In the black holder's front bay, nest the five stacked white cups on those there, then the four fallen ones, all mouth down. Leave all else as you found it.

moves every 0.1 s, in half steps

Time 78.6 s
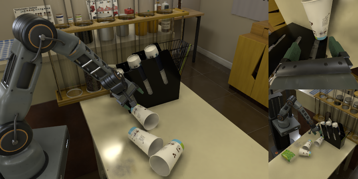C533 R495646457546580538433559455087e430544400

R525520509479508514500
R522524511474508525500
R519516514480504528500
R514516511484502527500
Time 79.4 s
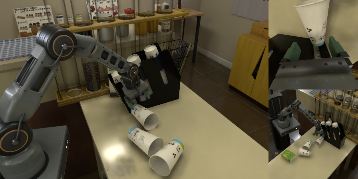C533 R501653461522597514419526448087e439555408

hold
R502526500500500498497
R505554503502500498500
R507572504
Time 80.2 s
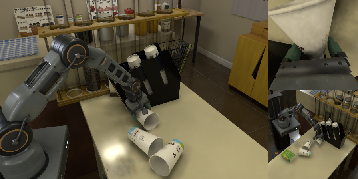C533 R503671462522596515419527448081e447565414

R500506500500500500500
R500498500500500498497
hold
R500500500500500500497
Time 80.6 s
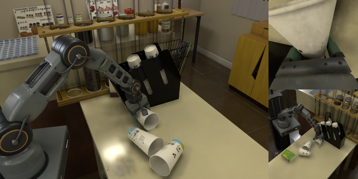C533 R503673462523596515419527448075e447566414

hold
R500500500500500500497
hold
hold
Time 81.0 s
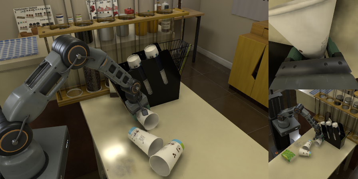C533 R503673462522596515419527448072e447566414

R500500500500500500497
hold
hold
R500500500500500500497
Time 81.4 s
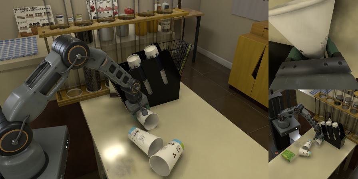C533 R503673462522596515419527448069e447566414

hold
hold
R500500500500500500497
hold
hold
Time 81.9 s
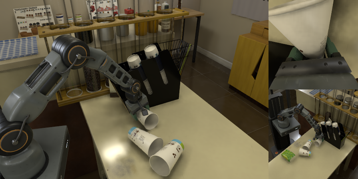C533 R503673462523596515419527448066e447566414

R500500498500500500497
hold
hold
hold
R498474500
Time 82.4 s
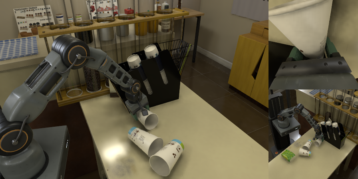C533 R503673462523596515419527448065e447566414

R497448497502500500497
R494430490509506496496
R495426487518514492508
R496424483523518487500
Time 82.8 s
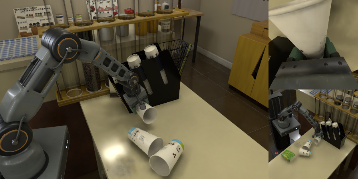C533 R502659461527594521417533454063e441556408

R494426480526520485508
R490432479527522488500
R488434481527522488500
R488434481529522488500
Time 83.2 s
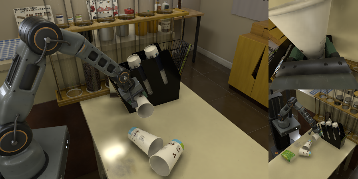C533 R500644456540585534416549477062e431546398

R487436483529520488500
R485440482527520488500
R483440486529520488500
R480440489531520488500
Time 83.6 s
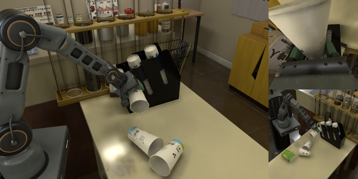C533 R497630452554572544419559502062e420539390

R479440491531518488500
R477444495531518488508
R475446501533516491500
R474448509533514491500
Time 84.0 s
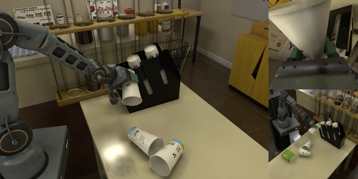C533 R492618451566556551426562528062e410536382

R470452514533512491500
R467454519535512489500
R466456525535512489500
R465458529535510491500
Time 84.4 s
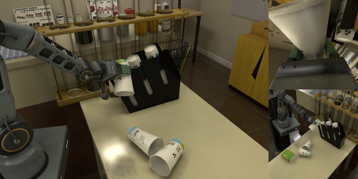C533 R485607455574536556435557550062e405535379

R465460529535508491500
R463462529535508489500
R463460529537508488500
R465464529537508488500
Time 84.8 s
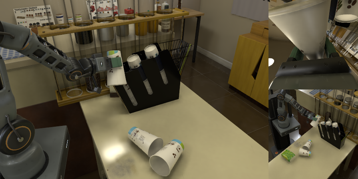C533 R477599461580515558443545568062e403534379

R469468528535506489500
R473472529534506487500
R475476529534508487500
R481484531536508487500
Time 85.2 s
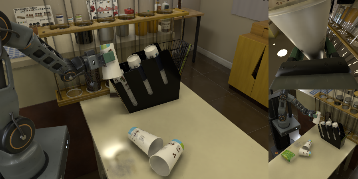C533 R471592467584493554450530581062e405535386

R487490532536506485500
R491498531534506485500
R493506531534506485500
R496510528532506486500
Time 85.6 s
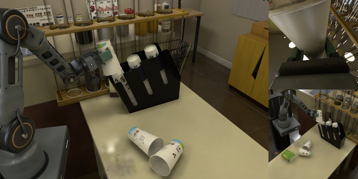C533 R468592474585471545457512589062e409540401

R497512524527506488500
R498510518521504490500
R499508512514502493500
R499504504509502496500
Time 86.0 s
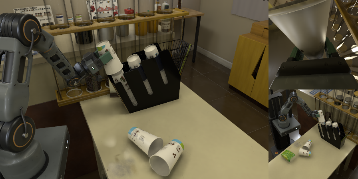C533 R468594478583459537460501592062e412546412

hold
R500500500
hold
R502502500
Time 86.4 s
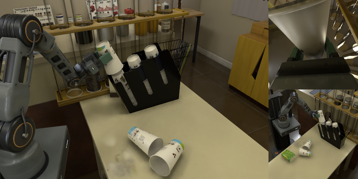C533 R468594478583457535461499592061e412547413

R508514500498500498500
R516530499499500496500
R521548505
R521558507
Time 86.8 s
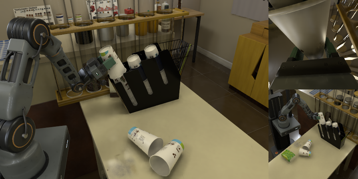C533 R471602479582455535461500592061e415551418

R521562509
R521560509
R517550506
R512534503500500500524
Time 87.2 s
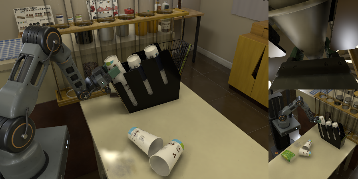C533 R475613480582455535461500592062e421560427

R506518501
hold
hold
hold
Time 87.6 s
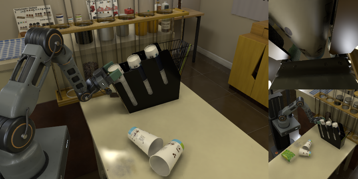C533 R476615481582455535461500592086e421561428

hold
hold
hold
R500500500
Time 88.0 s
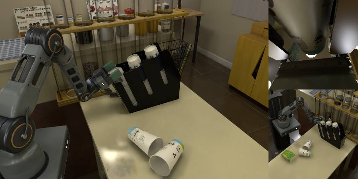C533 R476615481582455535461500592086e421561428

R498500500
R483496492500500502500
R467492483501502504500
R468490477503508513500
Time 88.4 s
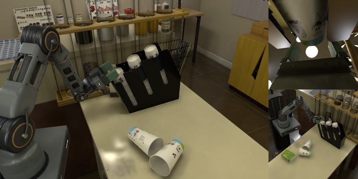C533 R472614479583456534462500592086e419559427

R482490471505514524500
R494488464506518530500
R501488457507520532500
R507492450507522532500
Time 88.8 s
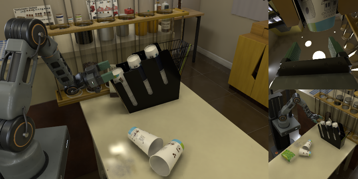C533 R470612470595476520477488596086e413551420

R511496447507522532500
R514500446508522530500
R518506447508522530500
R519514449506524530500
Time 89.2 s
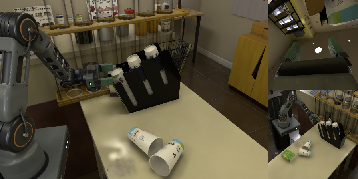C533 R473612458600499503497479598086e410545410

R521522449506524530500
R523528452506524530500
R524534456506524530500
R525540458506524530500
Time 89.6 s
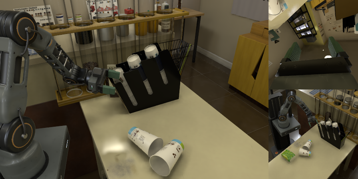C533 R478619448597521485520477595086e412543406

R527542463506524530500
R528546463506524530500
R528548463506524530500
R528548463506524528500
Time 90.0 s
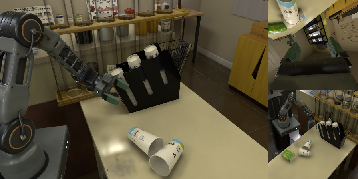C533 R484628441587540471539480590086e416544406

R528548463506524528500
R528552463506524530500
R528552463506524530500
R527554463506524528500
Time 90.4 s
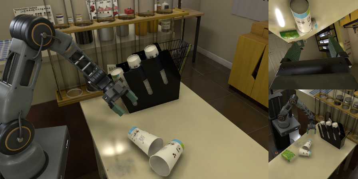C533 R491641432567561457561488578086e424547407

R524554464506524528500
R521554468507522526500
R518550473507520524500
R512542480506516520500
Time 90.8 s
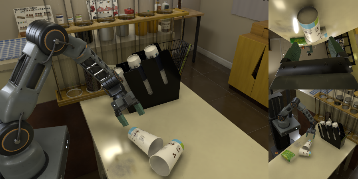C533 R495652426546574451574498567086e433551409

R507532487503510513500
R504518493503506507500
R500506498
hold
hold
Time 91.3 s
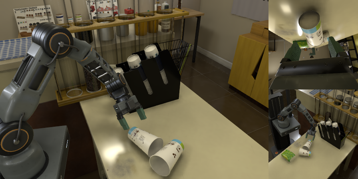C533 R496656424541577451577500564086e436554409

R503526495498498500497
R508550490
R511566488
R511566488500498500497
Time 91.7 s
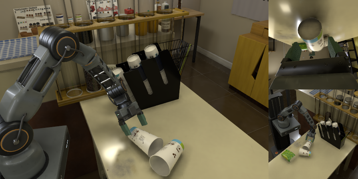C533 R497665423541576450577501564083e441559412

R508554490
R506538493500498500497
R503520495
R500506498500500500497
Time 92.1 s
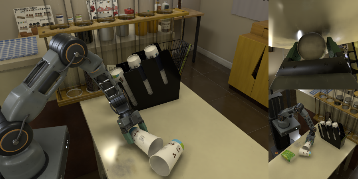C533 R499674421542576450576501565076e445564414

R500500500
R500500500500500500497
hold
R500500500500500500497
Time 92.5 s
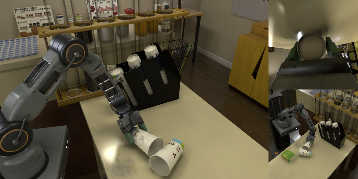C533 R499674421542576450576501565070e445564414

hold
R500500500500500500497
hold
hold
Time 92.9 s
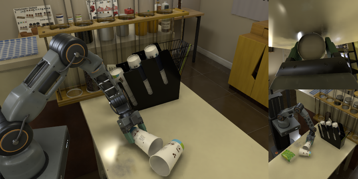C533 R499674421542576450576501565067e445564414

R500500500500500500497
hold
hold
R500500500500500500497
hold
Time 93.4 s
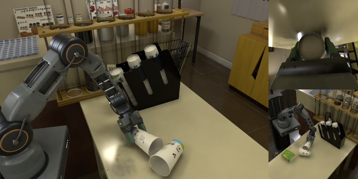C533 R499674421542576450576501565064e445564414

hold
R495474503
R492452508502500500497
R489454512513496497500
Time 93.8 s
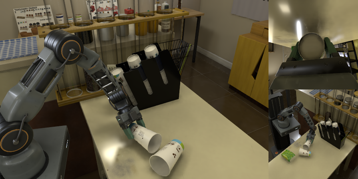C533 R498668422542577452576500566063e442561413

R489468514524492495500
R486476515532492495500
R482480517536492496497
R480480518536490496500
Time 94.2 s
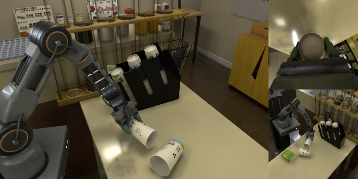C533 R495663425547583471572483568061e436552406

R477478520536490496500
R475476519537492498500
R475474521536492502500
R475470523536490502497
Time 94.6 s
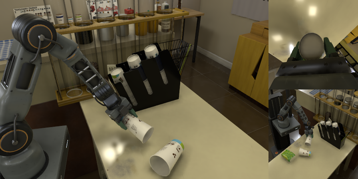C533 R490658430549587498567463565060e429545398

R472464525538490502500
R472460525538492506500
R472456527535492508500
R477460522527494508500
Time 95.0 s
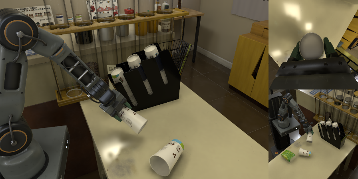C533 R483648436545585528564448556059e421539390

R482468517521494507500
R486470515517494506500
R484468515517496508497
R477452522522494513500
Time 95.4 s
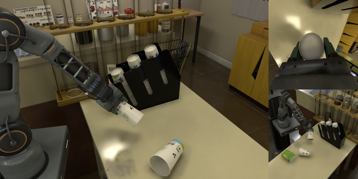C533 R480642439540582540565443551059e415537385

R469432530527492516500
R464416533531492519500
R464408535530490523500
R463402537527490524500
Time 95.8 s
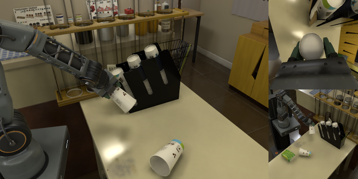C533 R472625446526576559570443543058e405534377

R463398539525492526500
R464396543525492526500
R469400549525490528500
R476412562522490529500
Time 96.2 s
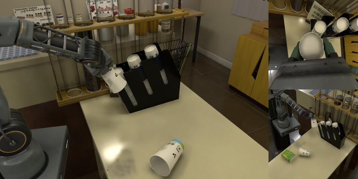C533 R464600456504566575579452538057e399534372

R483426576522490529500
R496452585520490529500
R508476586517492524500
R512496574512496519500
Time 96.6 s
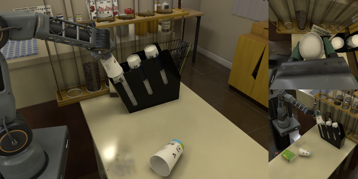C533 R463592474488556582585464538057e407535380

R511504554510498512500
R506502528507498506500
hold
hold
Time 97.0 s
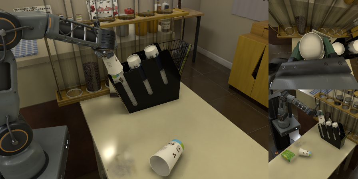C533 R464592479484553583587467537057e413536384

hold
R507516506500502500500
R514532509
R518546510
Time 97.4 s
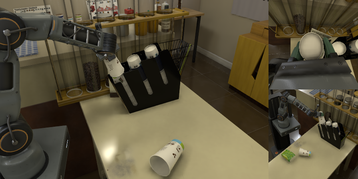C533 R466597481485553584587467537057e415537386

R521556509
R523568509
R525574509
R523568509
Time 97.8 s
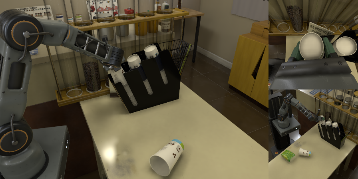C533 R470610482485553584587467537057e423540393

R519558506
R515546505
R511534505498500500521
R507522506
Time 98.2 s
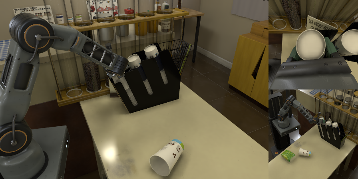C533 R473619483485553584587466537063e428544397

hold
hold
R500498500
hold
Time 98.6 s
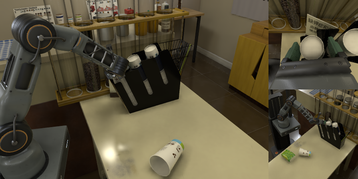C533 R474621484485553583587467537082e429544398

hold
R500500500
hold
hold
